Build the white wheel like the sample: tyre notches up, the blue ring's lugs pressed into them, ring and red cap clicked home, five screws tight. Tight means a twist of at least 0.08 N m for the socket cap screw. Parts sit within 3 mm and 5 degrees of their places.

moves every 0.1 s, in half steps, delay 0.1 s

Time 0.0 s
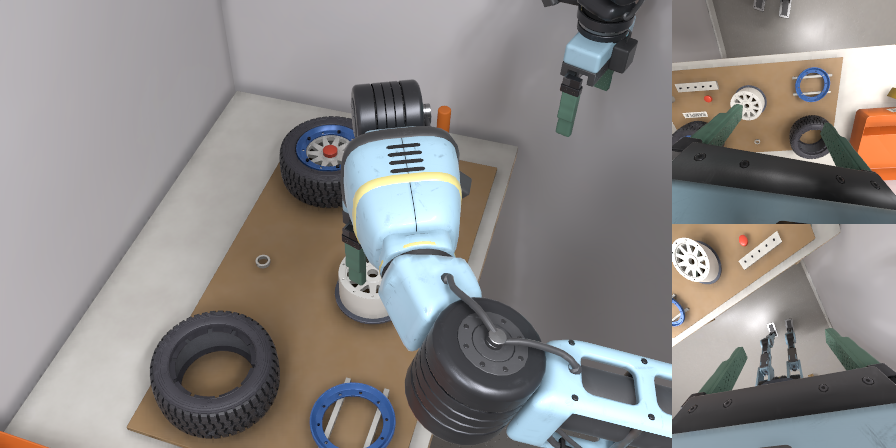C547 R577686474501600500559499580110e646633507 L506693419500600500440500420110e521646344

hold
R498512501499500498500e489526511 L498512501499500498500e493520503
R496532502498500496500e474574531 L499536503497500497500e475558506
R495552504496500495500e463612546 L497558503497500497500e461590506
R497558503e462624544 L496560502499500498500e460600502
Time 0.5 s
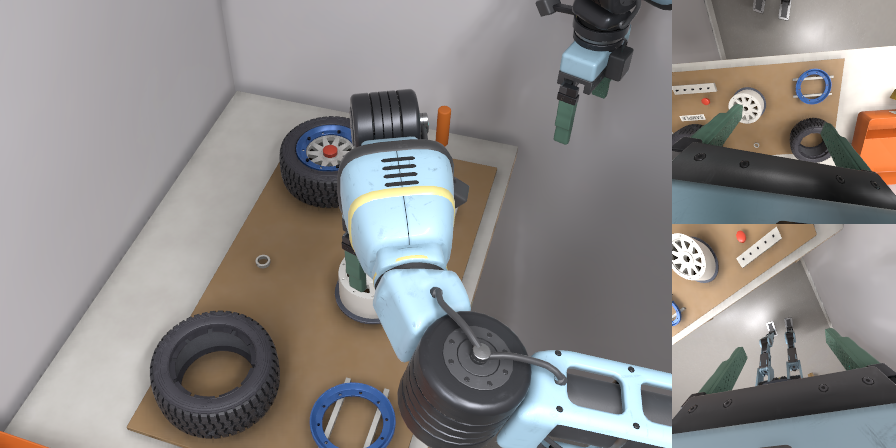C547 R576696475504600498559499581110e641648513 L505704420502600498440500420110e516658345

R502546499e470612532 L500542500e468590501
R506536499e473592523 L504532498e475576502
R502496506 L501498506e502494499
R502510504
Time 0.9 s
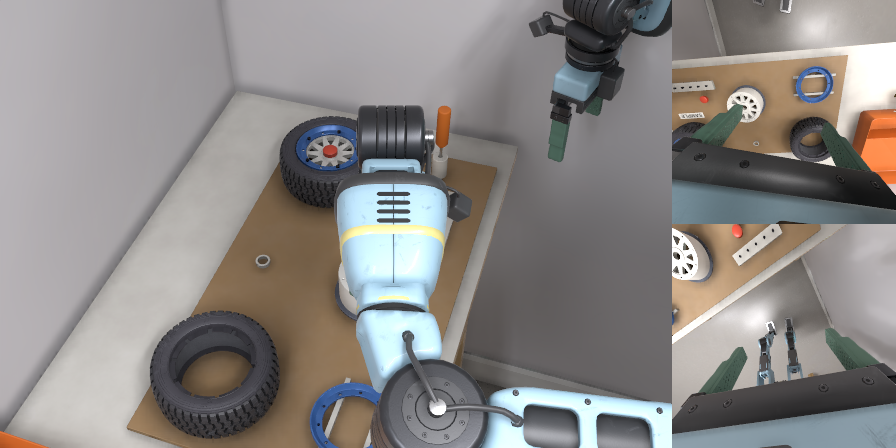C547 R576698474502600499559499581110e638658516 L506706419501600500440500420110e513665344

hold
hold
hold
hold
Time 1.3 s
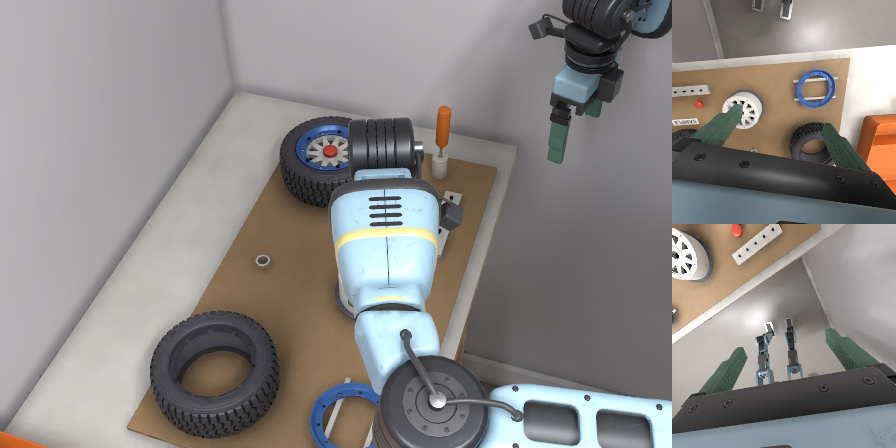C547 R576698474503600499559499581110e638659516 L505706419501600500440501420110e513667345

B501503499
B504508499
B507515498
B509521498
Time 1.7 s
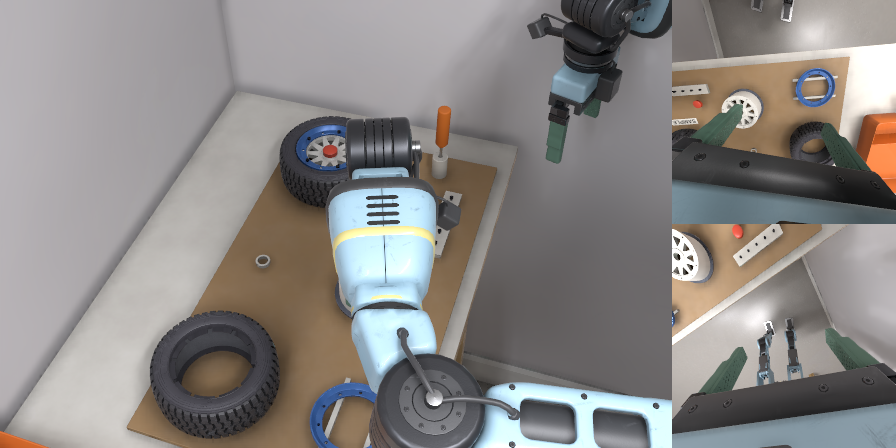C547 R574699474502600498560500580110e635659514 L503706419501600499440500420110e509667343

B511526497
B514530496
B515533496
B515534496
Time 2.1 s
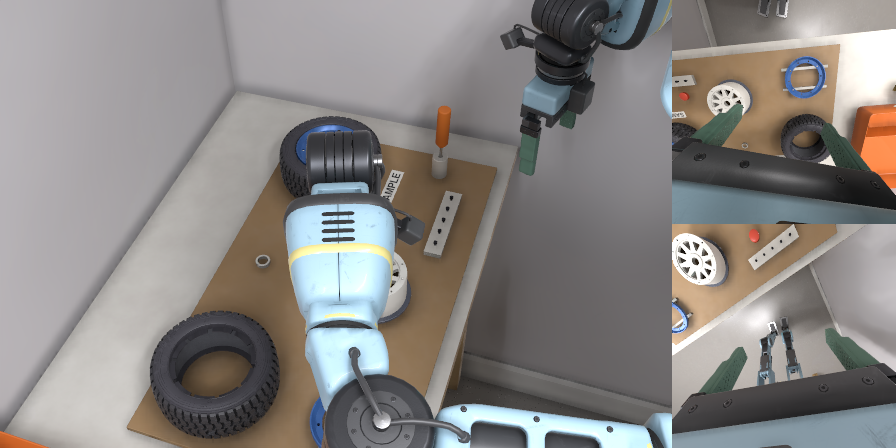C547 R560699466503600498561500580110e624659508 L488706412501600499439500421110e496667338

B515533496
B514531496
B512528496
B511524497
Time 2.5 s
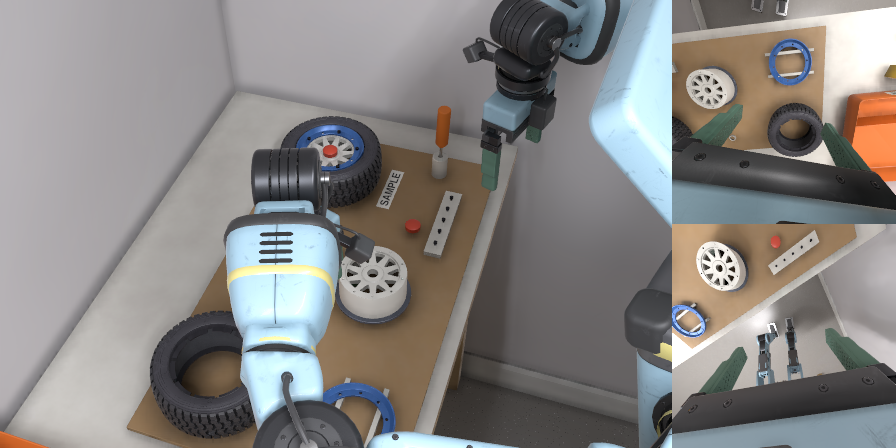C547 R548699460503600498562499579110e612659500 L476707406502600499438500422110e482667332

B509518498
B506512498
B502506499
hold
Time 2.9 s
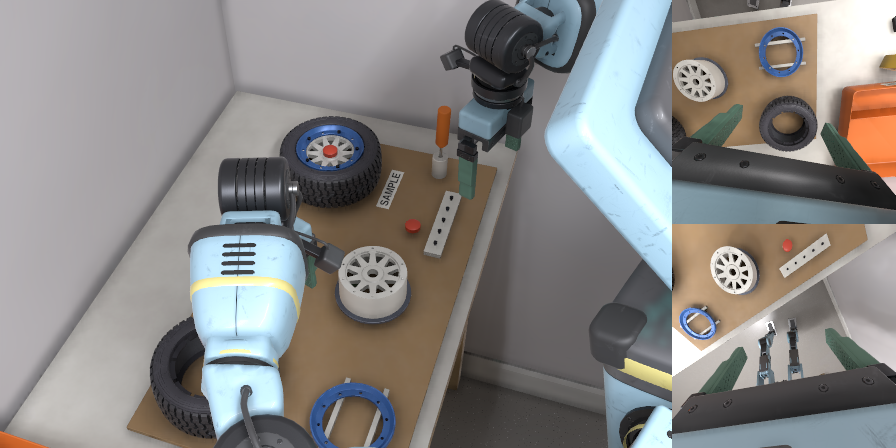C547 R543699458503600498562499579110e607659497 L471707405502600499437501422110e476667330

hold
hold
L498502501
hold
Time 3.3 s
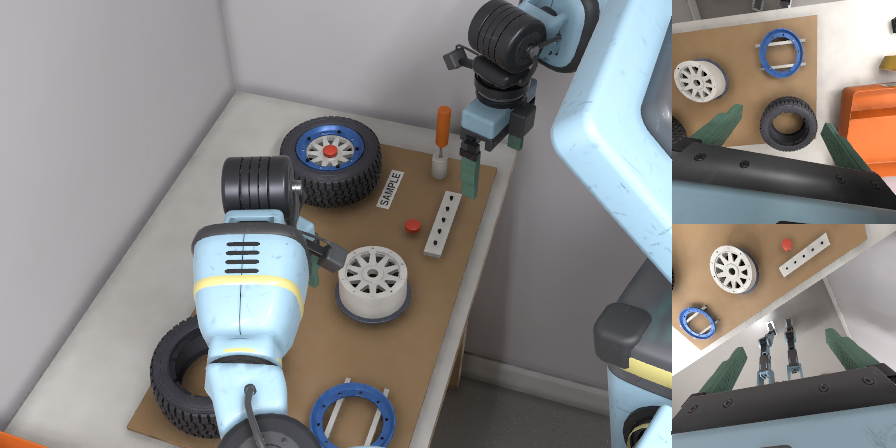C547 R544699458503600498562500579110e607659497 L472707405502600499437500422110e477667330

hold
hold
hold
hold
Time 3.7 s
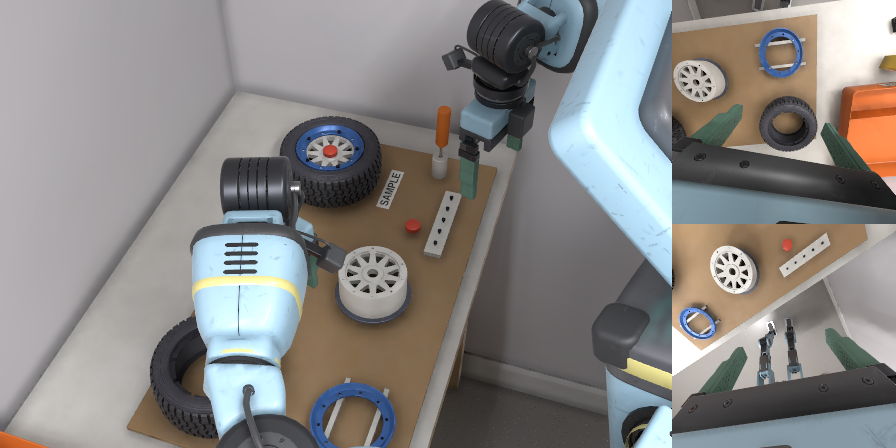C547 R544699458503600498562500579110e607659497 L472707405502600499437500422110e477667330

R497502512500502500500 L488504503500494500484
R491506528500506500500 L476508509500486500500
R486514555500512500500 L457516516500476500500
R481518577501518502500 L438524522499466503500
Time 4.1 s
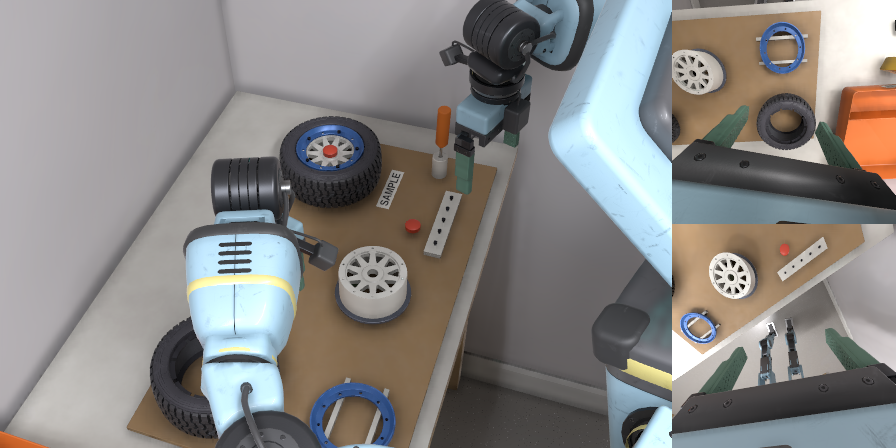C547 R542700464503600498566499575110e609661498 L466708407502600499446501416094e477668332

R476520591501522502500 L426530525499458503500
R473522598503522501500 L423534529501456502500
R472524601503522501500 L426546525501460502500
R472522601501522502500 L437558520499466503500
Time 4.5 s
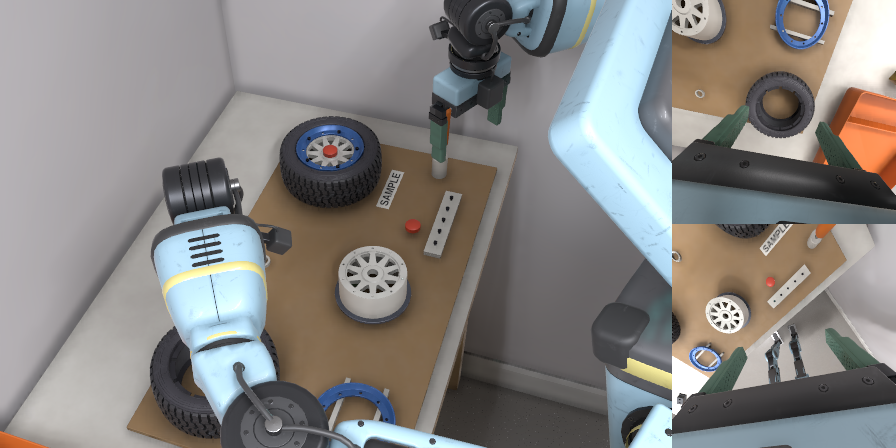C547 R536706488502600498579500562110e610664499 L448718413501600499478500402094e478671342

R474522600502522504500 L454572515499474503500
R475522598503522503500 L472580511501484502500
R478518581503518501500 L485576505501492502500
R480512562503514501500 L494566501
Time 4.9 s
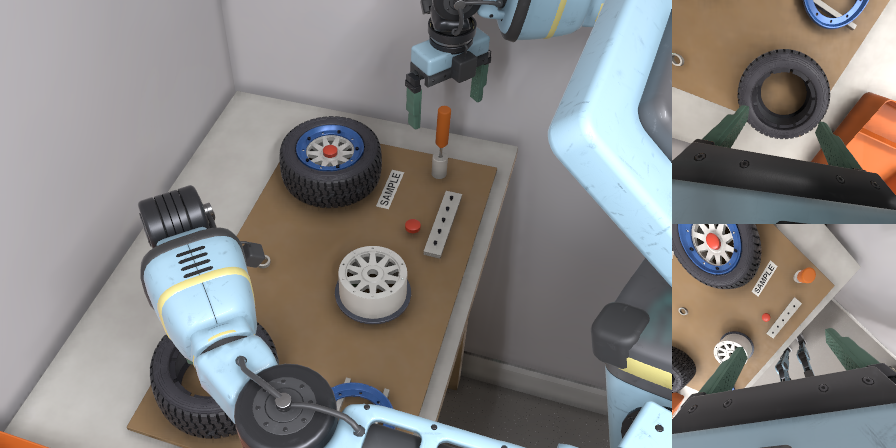C547 R531710508501600499587500549110e607667498 L442734415501600499489499401094e480678348

R486508542503510501500 L498546501
R492506521501506502500 L500524500
R498502510 L502510499
L502504499
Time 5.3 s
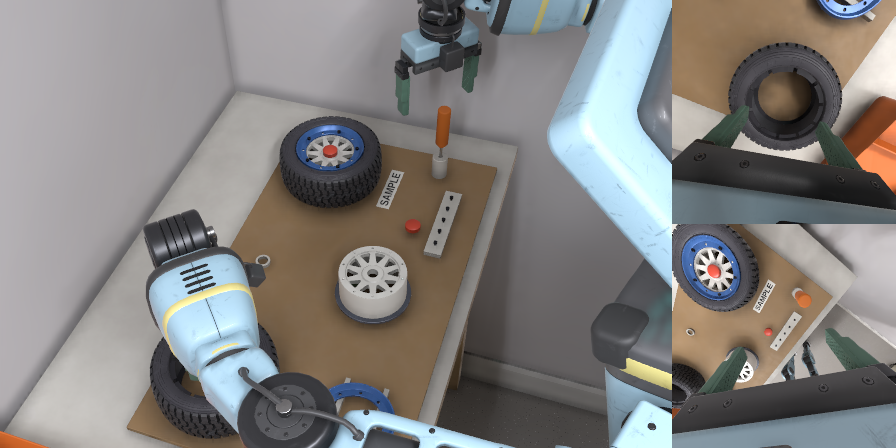C547 R529711512500600499589500545110e604667497 L442740415500600500489500401094e480682348

hold
hold
hold
L502508499
L504520498500502500500
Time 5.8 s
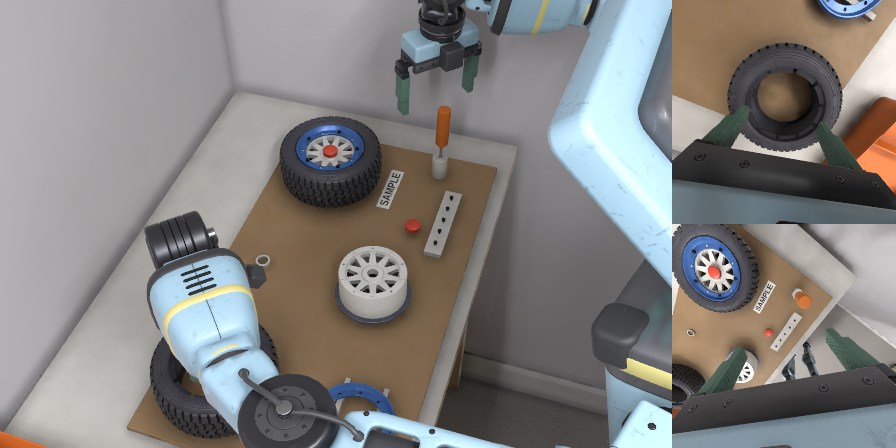C547 R529711512500600500589500546110e604667497 L442740415500600500489500401094e480682348

L504532498
L504536498
L502530499
L500518500501500502515
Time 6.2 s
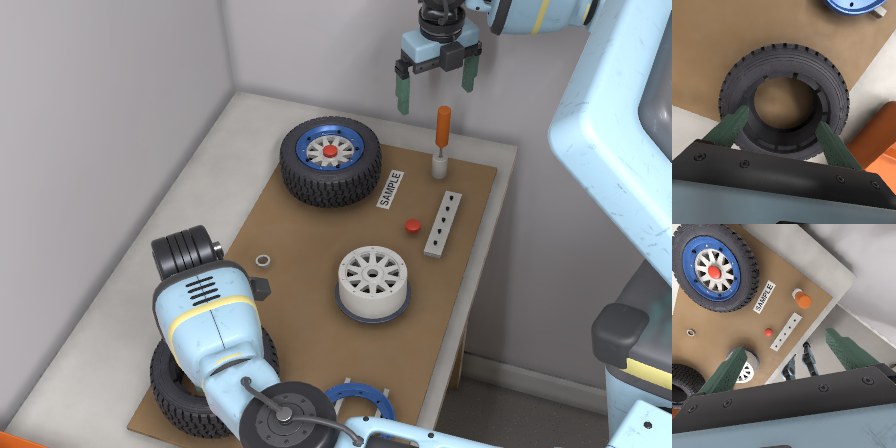C547 R529711512500600500589500546110e604667497 L443747415500600499488499401094e480686348

L500508500
L499502498500500500500
hold
hold
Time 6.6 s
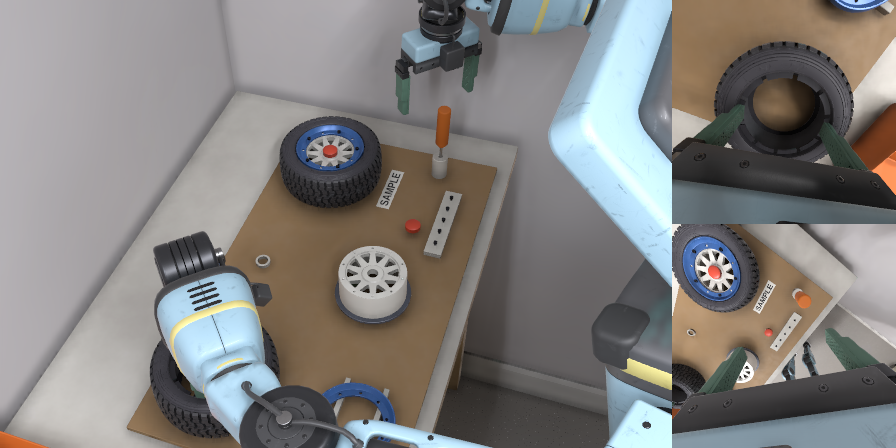C547 R529711512500600500589500546110e604667497 L443748415500600500488500401106e480686347

hold
L500488500
L503474503
L519456518500502500500
L540448530500504500500
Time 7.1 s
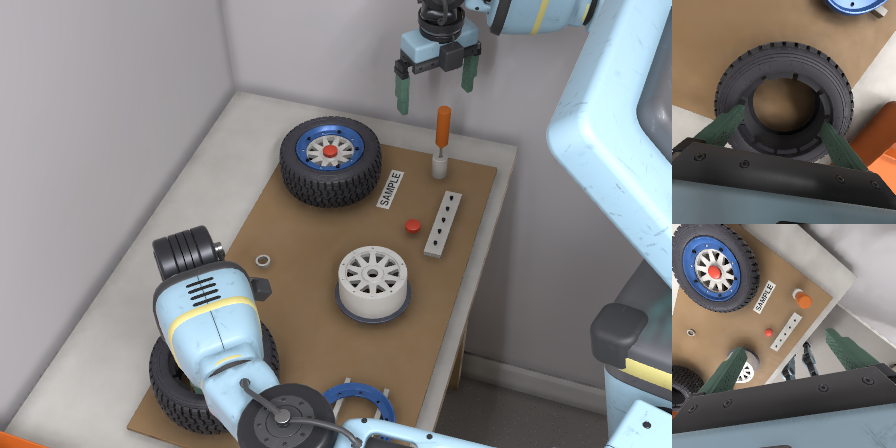C547 R529711512500600500589500546110e604667497 L446742417500600500487500401106e480684348

L560448545500506500500
L574454554500508500500
L580458558500508500500
L581462560499508498500
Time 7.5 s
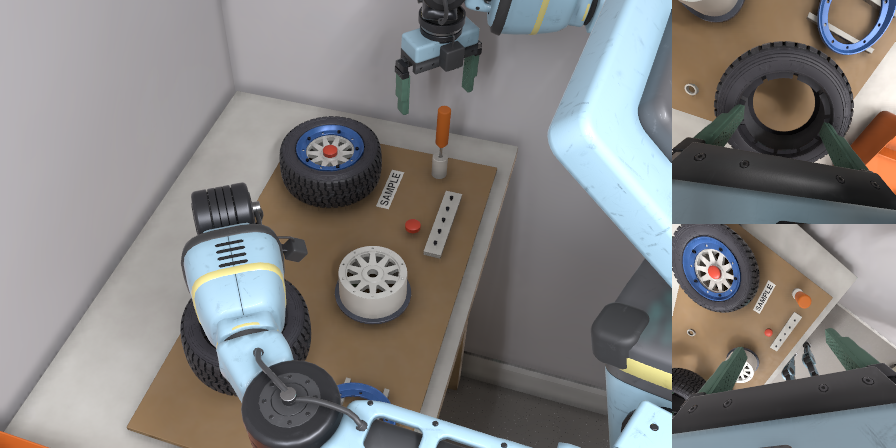C547 R529711512500600500589500546110e604667497 L460733427499600500482500402106e482679353

L581472560500508500500
L583484561500510500500
L584492563500510500500
L584496563502508499500
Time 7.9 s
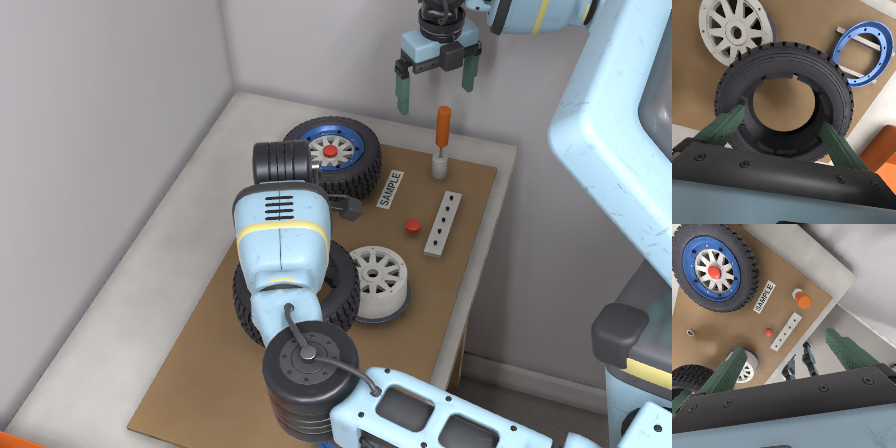C547 R529711512500600500589500546110e604667497 L478729441500600499475499403106e487677364

L584498563502508499500
L581500557500508500500
L571500549500508500500
L551498538500506500500
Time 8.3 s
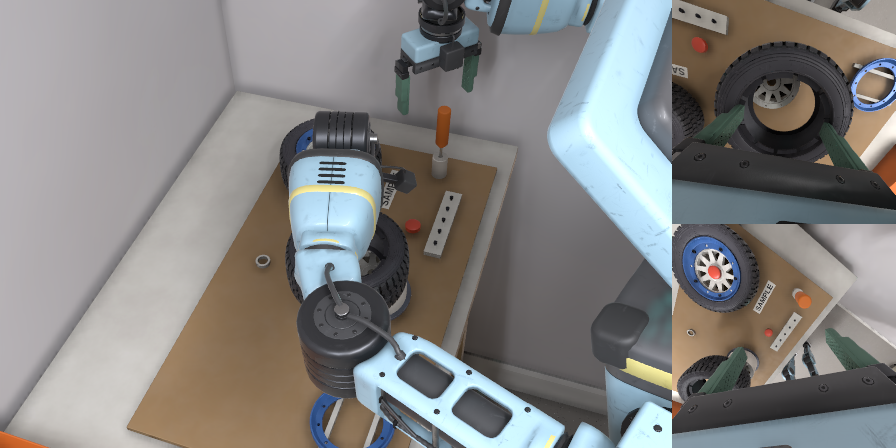C547 R529711512500600500589500546110e604667497 L497729454500600500469500405106e495677376

L533498524500504500500
L519498513
L507498506
hold
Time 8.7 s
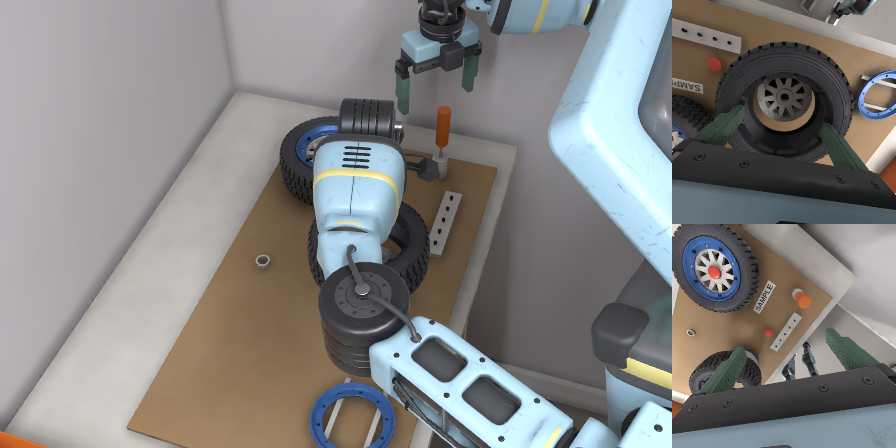C547 R529711512500600500589500546110e604667497 L501729457500600500468500405106e499677380

hold
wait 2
L505508496500502500500
L508520494
L506528495
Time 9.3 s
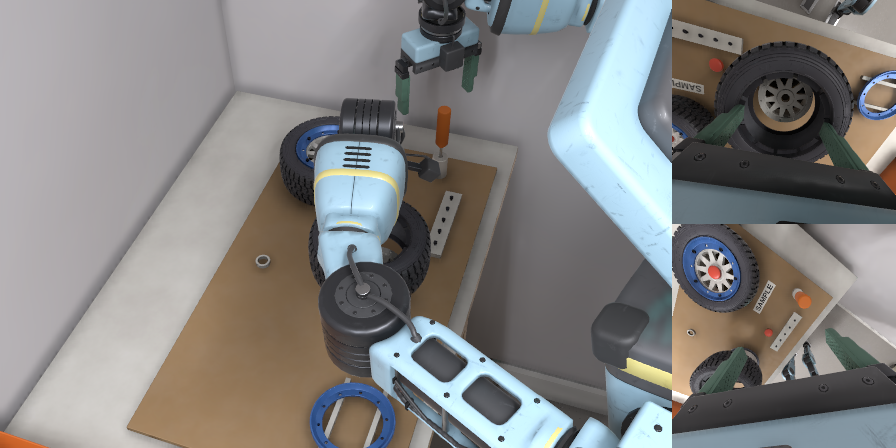C547 R529711512500600500589500546110e604667497 L502732456500600500467500406106e498679379

L503534497
L500544500
L500550500
L502548499
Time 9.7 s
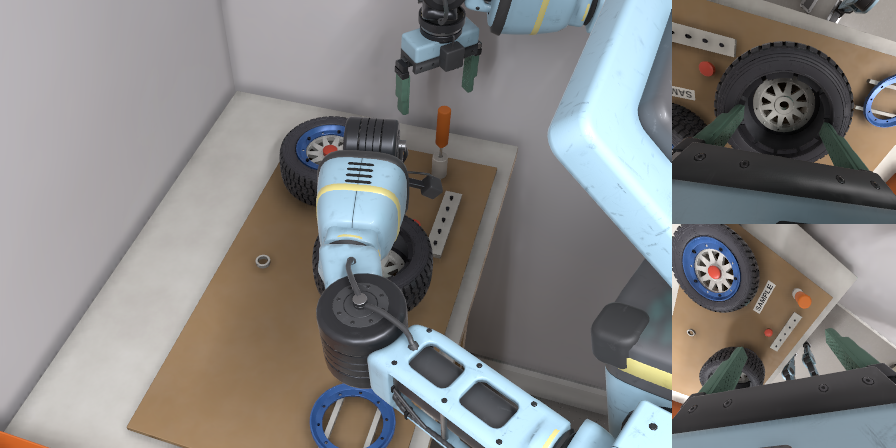C547 R529711512500600500589500546110e604667497 L502740456500600500467500406106e499684379

L502542499
L500532500
L500520500
hold
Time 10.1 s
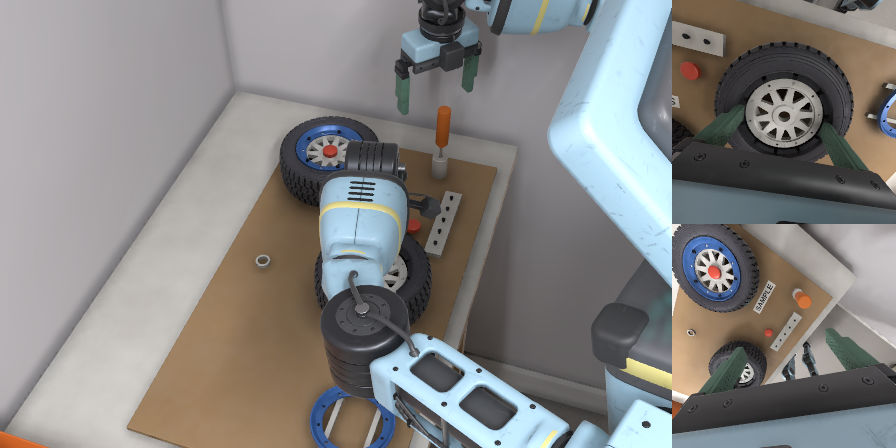C547 R529711512500600500589500546110e604667497 L502748456500600500467500406106e499687379

L499508498
hold
hold
hold
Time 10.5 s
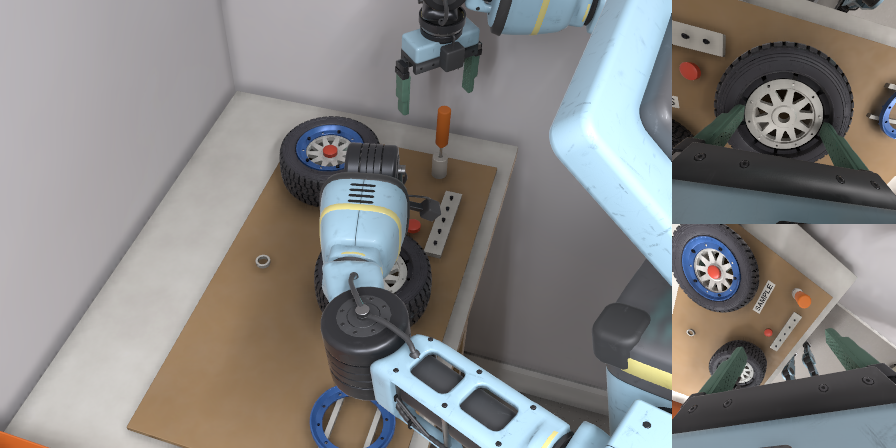C547 R529711512500600500589500546110e604667497 L502748456500600500467500406106e499687379

L500506500
R498500501500500500460 L500502500498500501495
R495508494500504500460
R492518482500508500460e497500499 L500498500
R484534466500514500460 L499486498500500500500
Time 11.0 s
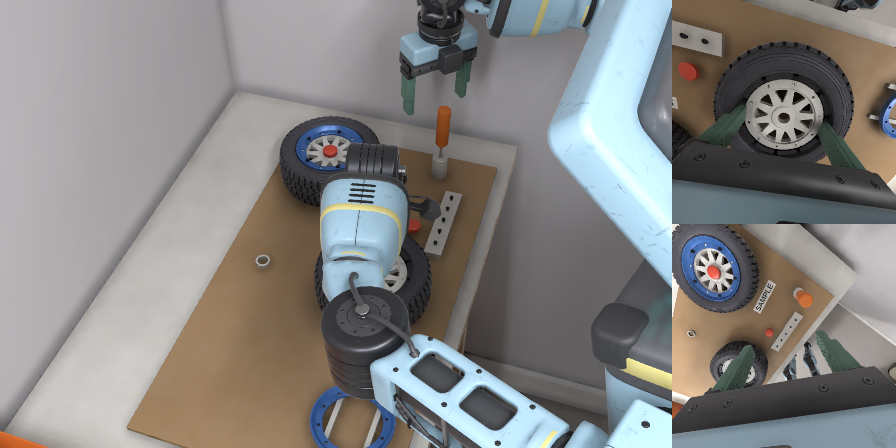C547 R528713510500600500590500543071e604667497 L502748456500600500467500406101e499687379

R476548454500520500474 L500476496
R472564445500522500500 L497468484500502500500
R470572444500524500500 L492466464499504498460
R476578452500522500500 L489476437499506498460
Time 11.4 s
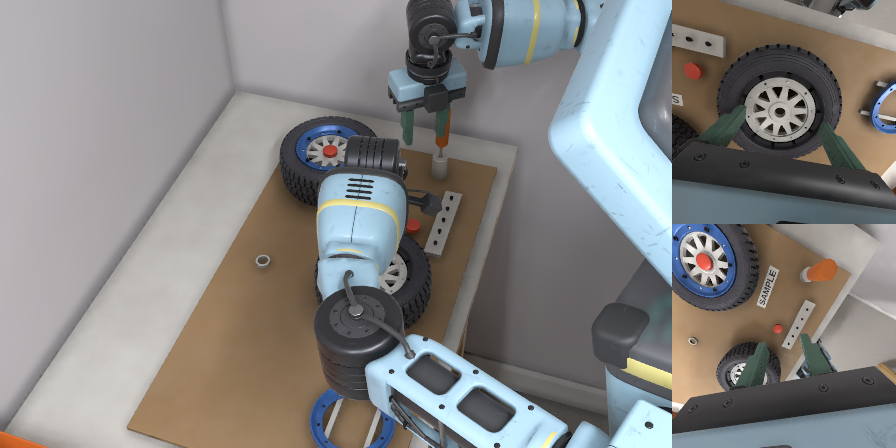C547 R523726499500600500596500527045e600673496 L501742452500600500466500406094e495684375

R481580463500516500500 L487492414500510500464
R487584473500512500500 L483500402500512500500
R492580482 L482500400499510498500e451492408
R497574493500504500500 L484500399499510498500
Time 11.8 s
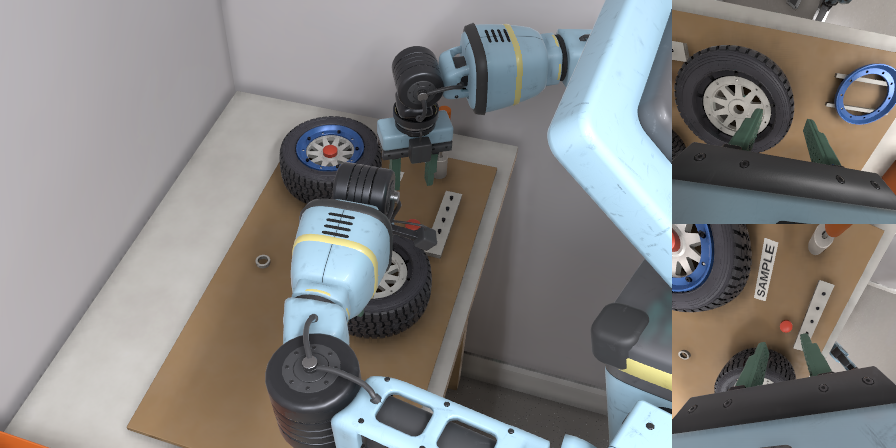C547 R519744492500600500598500518045e596682494 L498741432500600500458500409058e483683356

R499562498 L484500399497510499500
R498542501 L482504400498512501500
R500524500 L483508402500512500500
L486522412499510498500
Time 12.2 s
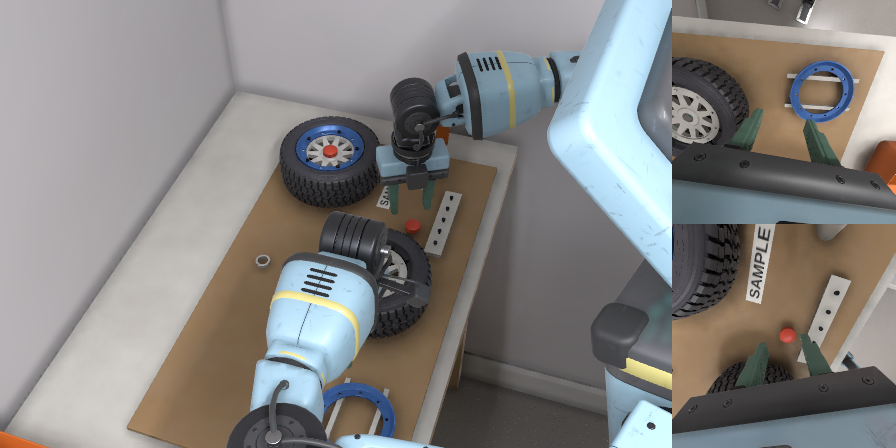C547 R519755492500600500599500517045e595687492 L494742407499600501450500413058e477683335

L488538426499508498500
L492548449
L496546473498502501500
L499536489
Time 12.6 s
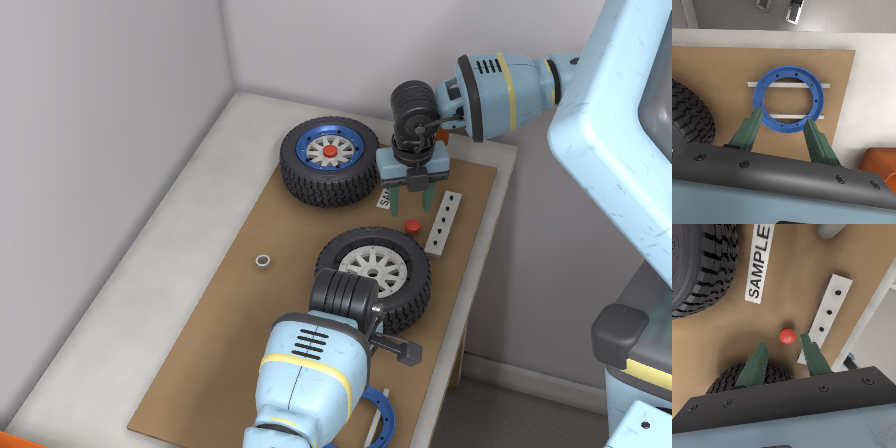C547 R519755492500600500599500517045e595687492 L492751398500600500447500415058e476687323

L499522498
R500500500
L500502500
hold
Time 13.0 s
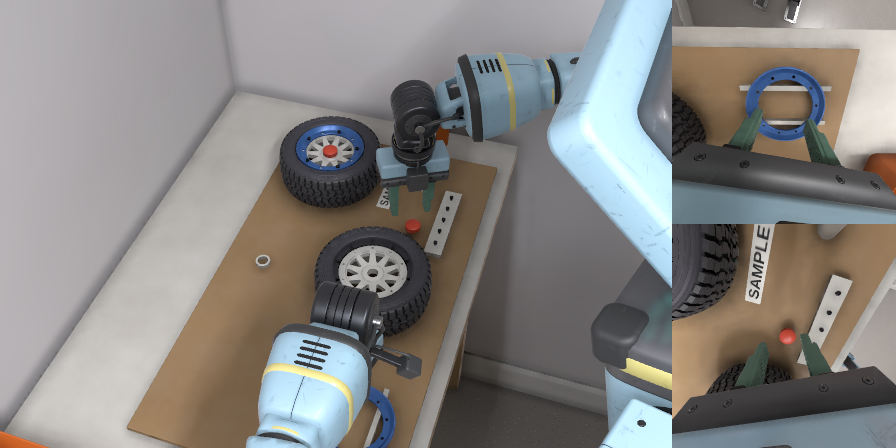C547 R519755492500600500599500517045e595687492 L492754398500600500447499415058e477688323

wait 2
R503510497 L501508497
R506522495 L505520496500502500500
R507534497 L505532496
R505538496 L503538497
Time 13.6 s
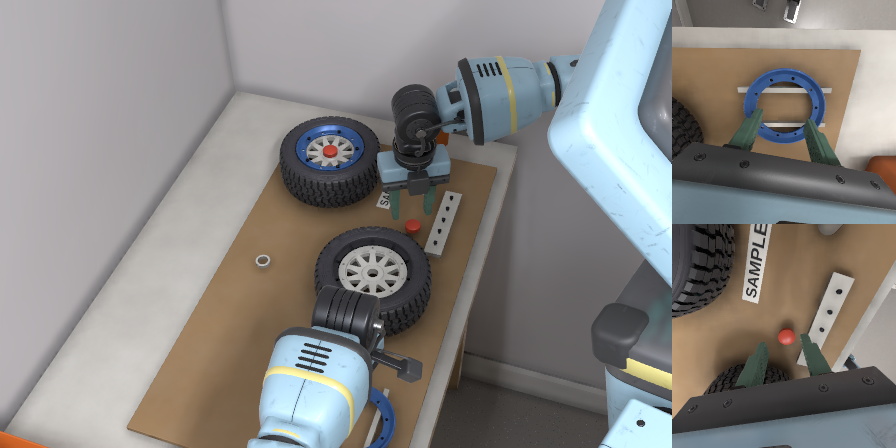C547 R520759492500600500599500517045e596689492 L493758397500600500446499416058e477690323

R503532497 L503530497
R502518499 L502518499
R500508500 L500508500
hold
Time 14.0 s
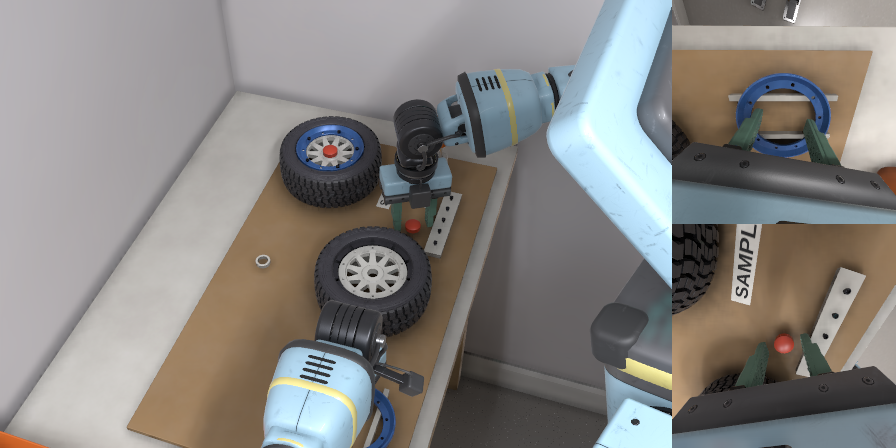C547 R521764491500600500599500517045e596691492 L493762397500600500446499416058e477692323

hold
R500500500500500500460 L500500500500500500512
R500500500500500500460
R500500500500500500463
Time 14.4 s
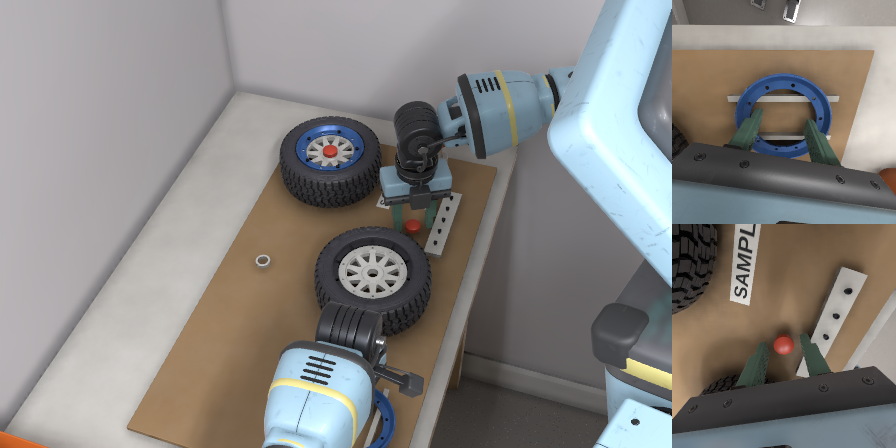C547 R521764491500600500599500517030e596692492 L493762397500600500446499416066e477692323

hold
hold
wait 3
R500488500 L500486500
R500474500 L500468504
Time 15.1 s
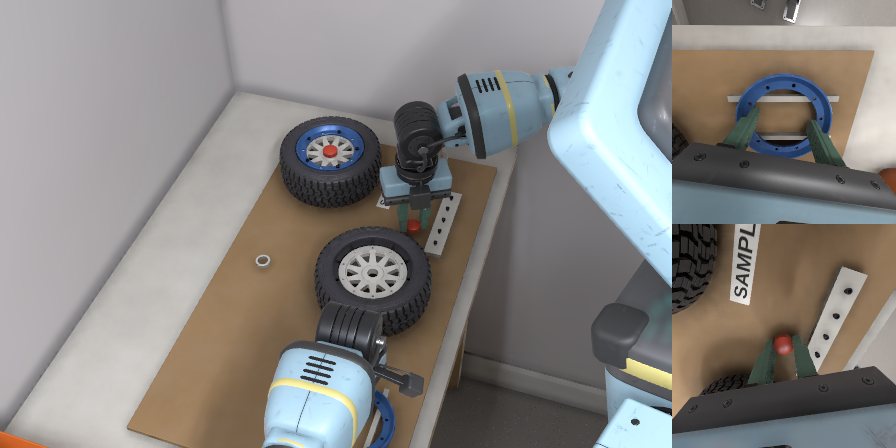C547 R521764491500600500599500517025e596691492 L493762397500600499446499416067e477692323

R500450500 L503446521500498500500
R501430502 L507430539500496500500e496466535
R503418505 L508424560500494500500e499462555
R508418512 L511432576499492498500e506468574
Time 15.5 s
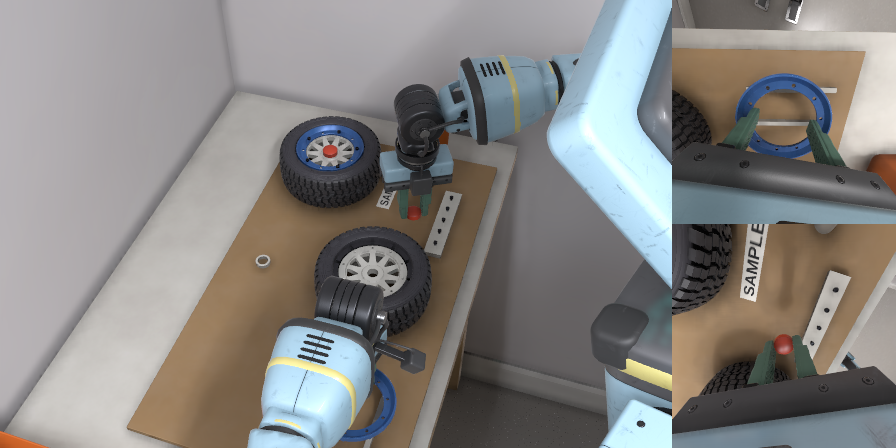C547 R521751491500600500599500517025e597684494 L494749403499600500448500414067e477685330

R519440535 L514454593500490500500
R529466557 L515476603500488500500
R531488558 L516496607500488500500
R525494550 L515500610501488502500
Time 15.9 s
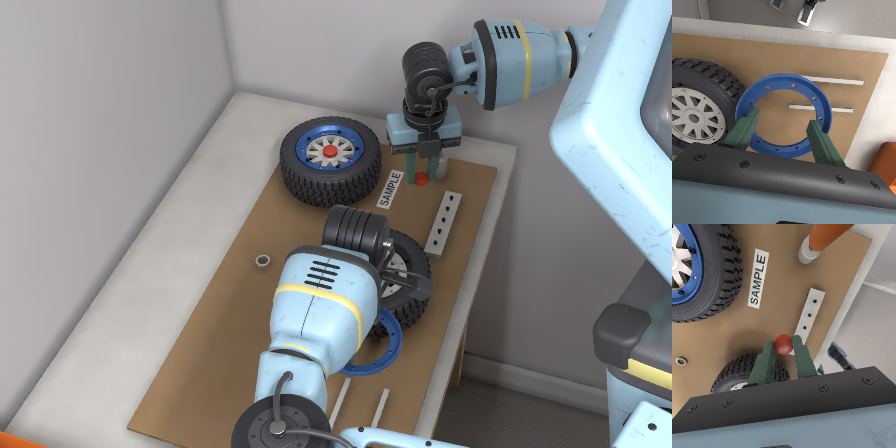C547 R525740500500600500599500517025e603680497 L497740424500600499456500410067e481683352

R518498534 L515502608501488502500
R510500517 L513504604503488501500
L513504589503490501500
R501502502 L510504570501492502500
